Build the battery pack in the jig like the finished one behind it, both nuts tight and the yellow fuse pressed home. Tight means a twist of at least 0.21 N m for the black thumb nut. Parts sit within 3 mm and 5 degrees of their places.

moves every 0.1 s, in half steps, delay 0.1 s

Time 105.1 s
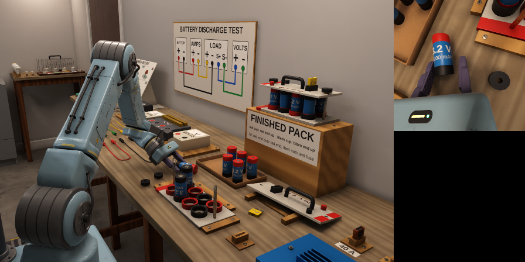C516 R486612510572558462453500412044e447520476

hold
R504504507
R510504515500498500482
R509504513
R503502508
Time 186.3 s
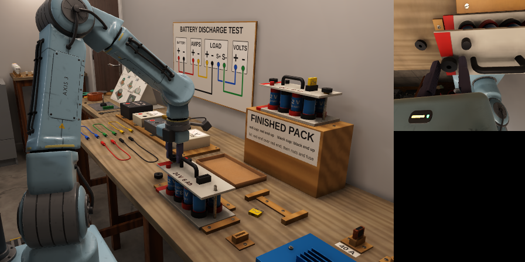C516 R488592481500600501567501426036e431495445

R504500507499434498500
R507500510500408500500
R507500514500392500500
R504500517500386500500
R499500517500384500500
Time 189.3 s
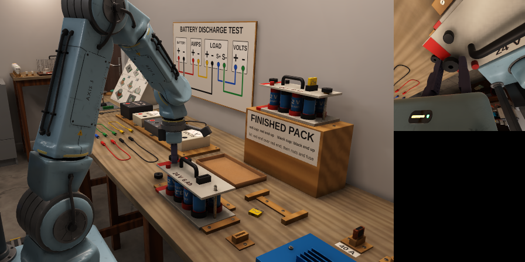C516 R485592481501600500515500401029e453490425

R497500502500514500500
R494500502500550500500
R489500502501578502500
R489500505501594502490
R490500507500598500500
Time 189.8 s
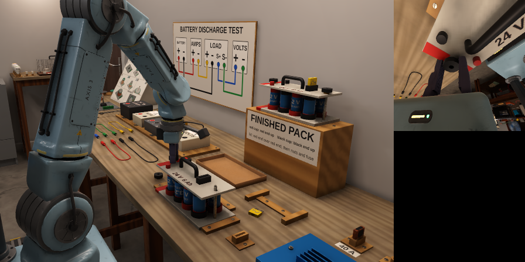C516 R484592481500600500479500402028e452490425

R489500509500602500500
R490500511502602499500
R493500512502602499500
R494500513500602500500
R497500514500604500500e485502517
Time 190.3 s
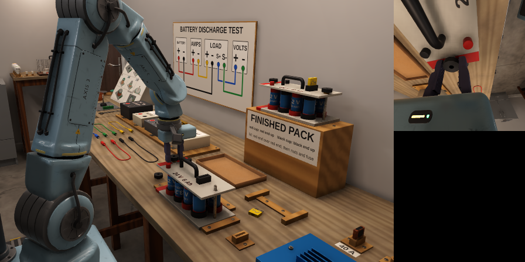C516 R481592483500600500409500458027e450490427

R500500514502606499500
R503500515502606499500
R504500514502606499500
R508500512502608499500
R509500511502610499500
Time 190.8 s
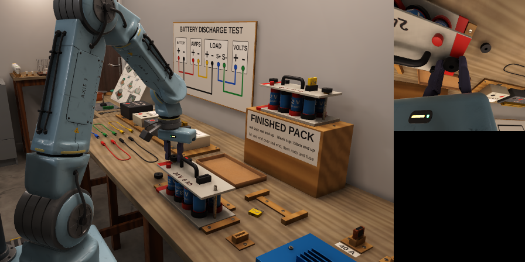C516 R481592486500600500414500551027e447490431

R513500508500610500500
R513500506500612500500
R514500503502610499500
R514500500500612500500
R514500496500616500500e483504518
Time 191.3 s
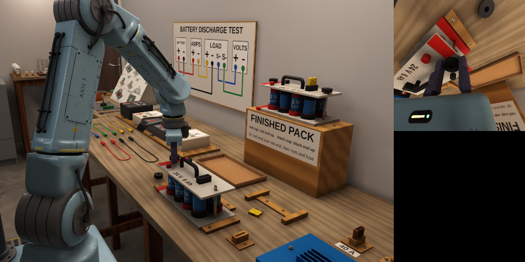C516 R484592488500600500500500600027e445492436

R514500493502614499500
R512500490500616500500
R511500488500618500500
R508500487500616500500
R505500485500616500500
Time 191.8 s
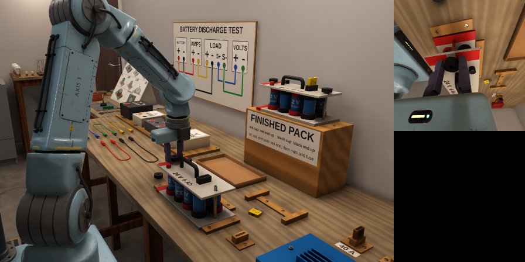C516 R487592486500600500588500547027e441493440

R502500484500616500500
R497500485500616500500
R495500484500614500500e463508517
R492500488500598500500e464508518
R495500492500576500510
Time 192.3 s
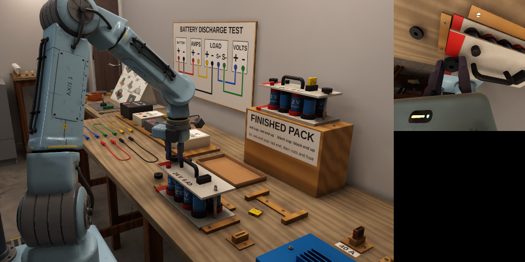C516 R488592483500600500584500446027e434494443

R497500492500544500508
R503500493
hold
hold
hold
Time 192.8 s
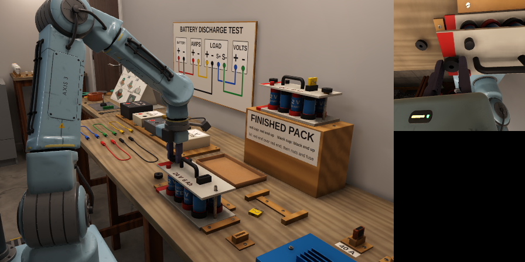C516 R487592482500600500567500425028e430495445

hold
hold
hold
R503500501500468500500
R508500505500434500500
R508500509500408500500
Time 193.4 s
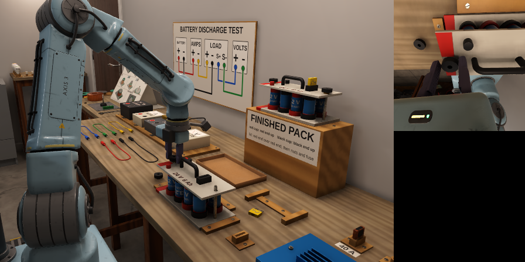C516 R488592481500600500573500432036e431495445

R505500516500392500500
R504498517500386500500
R501500516500384500500
R494500516500384500500
R491500515500388500500
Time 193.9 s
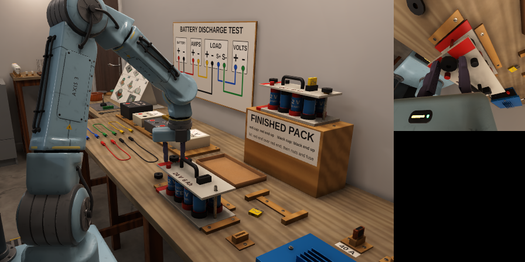C516 R489592485500600500597500524036e439493441

R490500514500386500500
R488500510500384500500
R484500508500384500500
R483500504500386500500
R483500499499386498500
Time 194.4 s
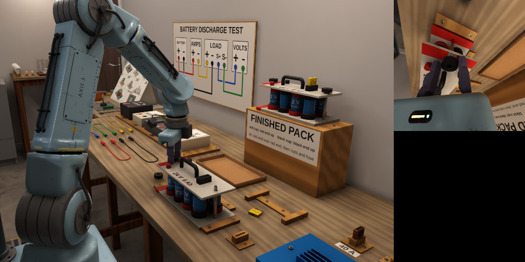C516 R486592488500600501526499597036e444492437

R483500497499386498500
R484500494500388500500
R486500490500390500500
R490500488500394500500
R492500488500396500500
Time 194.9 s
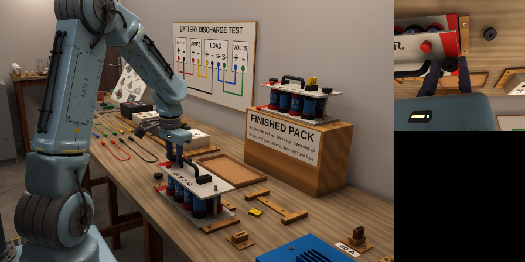C516 R481592487500600501428500569036e447491432

R496500486500396500500
R497500485500396500500
R502500484500396500500
R505500485499398498500
R505500485499400498500e501498490
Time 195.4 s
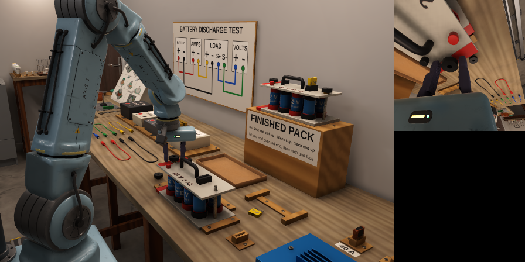C516 R480592483500600501402500478036e449490428

R508500487500400500500
R511500491500400500500
R513500491500400500500
R513500494500400500497
R513500498500406500497
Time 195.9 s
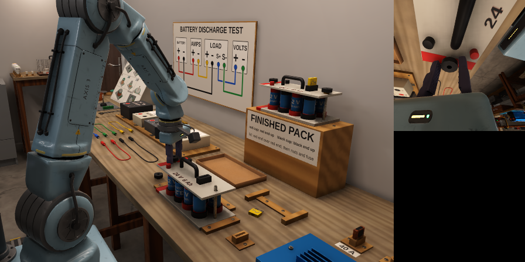C516 R483592480500600500460501408036e451489425

R512500504500416500488
R508500505500442500500
R504500502500476500500
R498500501500514500500
R493500500500552500500
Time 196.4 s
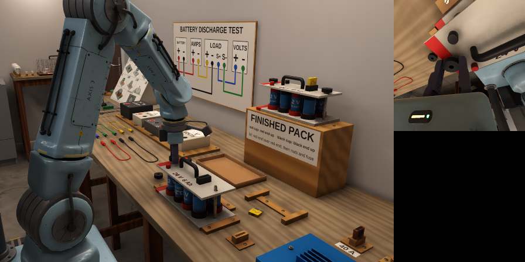C516 R485592481501600501521501402028e454490425

R491500501500578500500
R491500504500592500490
R490500507501598502500
R489500509501602502500
R490500511500600500500
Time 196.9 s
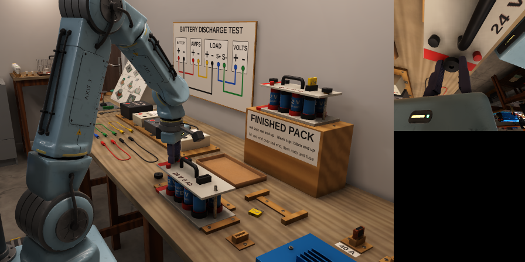C516 R483592481500600500453501412027e451490426

R493500512500600500500
R494500513500600500500
R497500514500602500500
R498500516500602500500e486504519
R501500516500604500500e484504520
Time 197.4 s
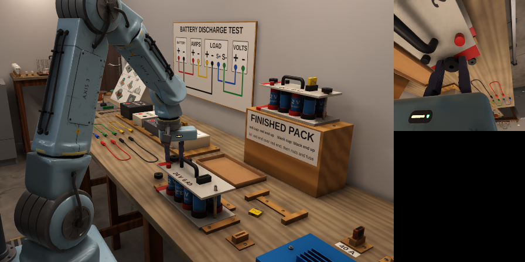C516 R481592484500600500401500487027e449490429

R503500515502604499500
R506500513502604499500
R508500512501606502500
R511500510501608502500
R512500507502610499500
